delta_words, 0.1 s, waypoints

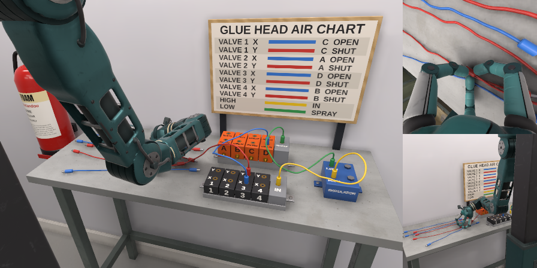R -185 529 763, -43 88 20, 80 48 -37, 12, tips 0 -12 135, 15 8 136, -13 8 137. Base. Camera 534, -3 48 87, 100 5 0

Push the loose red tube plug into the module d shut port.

R left 1 down 8 near 1 tipaway 0 close 2t500503501i500499500m500500501 B500500500
